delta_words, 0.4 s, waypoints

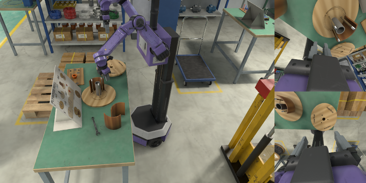R -228 684 1548, 0 100 0, -30 0 95, 94. L -196 887 1164, 10 96 25, -69 -12 72, 22. Base. Camera 1981, 2 66 75, 100 -3 0

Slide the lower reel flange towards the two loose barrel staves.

R near 1 L left 69 down 42 away 21 tipnear 14 cw 14 tipleft 8 open 6 B500500500
